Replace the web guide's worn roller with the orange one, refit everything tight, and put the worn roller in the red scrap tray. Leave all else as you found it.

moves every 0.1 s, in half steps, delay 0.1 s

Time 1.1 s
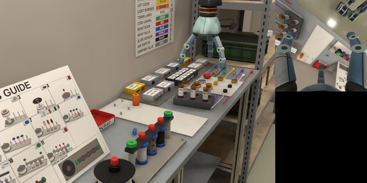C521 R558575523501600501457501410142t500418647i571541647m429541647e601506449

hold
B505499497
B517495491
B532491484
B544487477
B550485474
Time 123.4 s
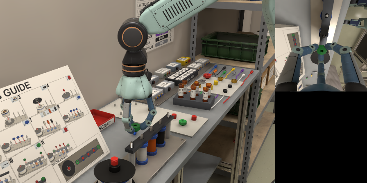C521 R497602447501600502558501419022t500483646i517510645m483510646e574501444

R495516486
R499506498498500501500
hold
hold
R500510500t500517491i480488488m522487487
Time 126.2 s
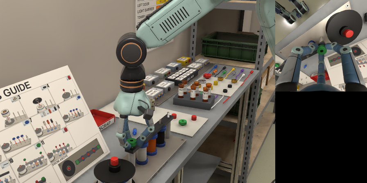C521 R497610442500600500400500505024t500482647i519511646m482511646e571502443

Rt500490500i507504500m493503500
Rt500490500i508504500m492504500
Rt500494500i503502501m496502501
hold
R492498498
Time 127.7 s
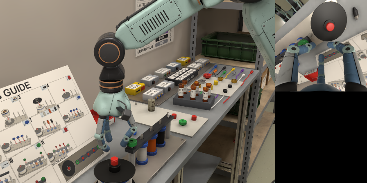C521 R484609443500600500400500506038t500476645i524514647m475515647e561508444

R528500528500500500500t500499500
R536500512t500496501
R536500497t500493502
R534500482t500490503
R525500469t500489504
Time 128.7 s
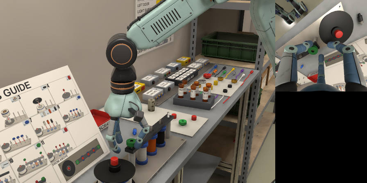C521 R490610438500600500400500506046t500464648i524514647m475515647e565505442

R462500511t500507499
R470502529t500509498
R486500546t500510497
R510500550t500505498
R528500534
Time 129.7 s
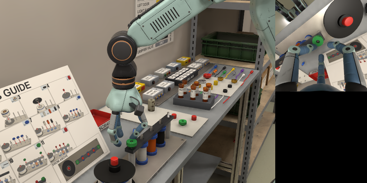C521 R493610446500600500400500505040t500472646i524514647m475515647e568504444

R493502455t500494502
R479502470t500499500
R471500486t500501500
R465500499t500504499
R463500513t500507498
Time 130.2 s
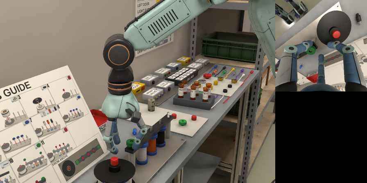C521 R488610438501600500400500506046t500464649i524514647m475515647e563506442

R470500529t500509498
R486500546t500509498
R510500550t500505499
R529500532
R536500512t500498500
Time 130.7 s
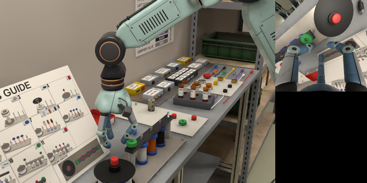C521 R485610446500600500400500506038t500477645i524514647m475515647e561507444

R538500497t500495501
R533502484t500490503
R527502468t500487504
R516502463t500487504
Rt500493502
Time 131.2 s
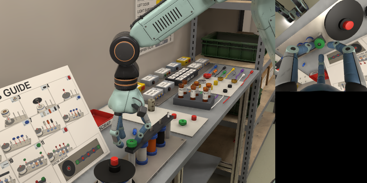C521 R494610443500600500400500505043t500468647i524514647m475515647e568504444

R500500494
Rt500503500
Rt500504499
Rt500504499
R499500498t500503499
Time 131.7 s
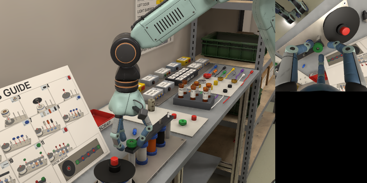C521 R494610442500600500400500506043t500469647i524514647m475515647e568504443

R491500487t500503499
R483500477t500504499
R473502478
R464502488t500506498
R462500504t500507498
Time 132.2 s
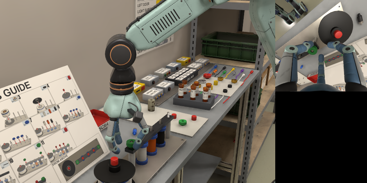C521 R489610438501600500400501506044t500467648i524514647m475515647e564506442

R465502522t500508498
R478500538t500508498
R497500545
R518500536t500499500
R532500521t500497501
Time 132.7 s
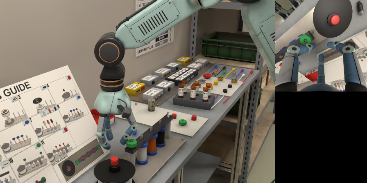C521 R485610446500600500400500506037t500477645i524514647m475515647e562507444

R536500505t500495502
R536502491t500492503
R529502475t500490503
R520502464t500489503
R508502469
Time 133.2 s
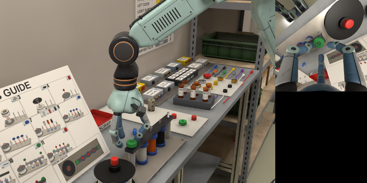C521 R493610445500600500400500505041t500471647i524514647m475515647e567504444

hold
Rt500502500
Rt500504499
R502500499
R511502499t500503499
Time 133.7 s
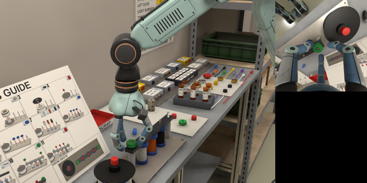C521 R494610442500600500400500506042t500469647i524514647m475515647e568504443

R516502500500492500500t500503499
R513502499500456500500
R504500499500420500500t500501500
R500500500499402502500t500499500
R500500500499398502500t500499500
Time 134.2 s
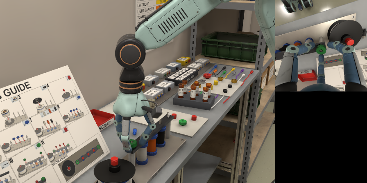C521 R496610442500600500406500465040t500472646i524514647m475515647e570503443

R500500500500398500500
R500500500500398500500
R500500500500398500500
R500500500500398500500
R500500500500400500500
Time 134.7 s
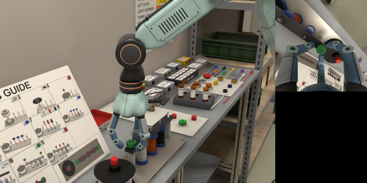C521 R496611442500600500476500403041t500471646i524514647m475515647e570503443

R500500500500398500500
R500500500500396500500
R500500500499398502500
R500500500499398502500
R500500500500406500500t500505500i496497500m505497500
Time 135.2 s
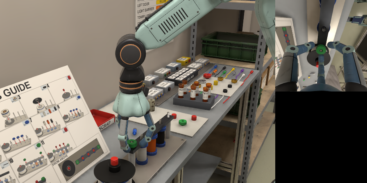C521 R496611442500600500567500426041t500471646i524514647m475515647e570503443

R500500500500442500500
R500500500500480500500t500505500i495497500m505497500
R500500500t500505500i495497500m505497500
Rt500505500i495497500m505497500
Rt500505500i495497500m505497500
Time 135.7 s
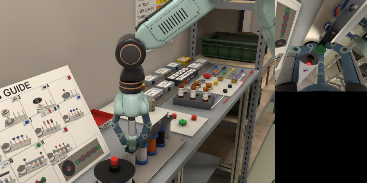C521 R496611442500600500589500454027t500478647i519511647m482511647e570503443

Rt500504498i494497497m506496497
Rt500513494i482490490m518489490
Rt500522488i472484481m528483480
Rt500524486i470483478m531482477
R500500500500508500500
R500500500500548500500
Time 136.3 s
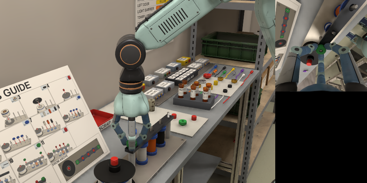C521 R496611442500600500588500452021t500481646i516509646m484510646e570503443

R500498500500590500500t500523487
R500498500500610500500m529482478
R500498500501614498500
R500498500501616498500
R500498500500612500500
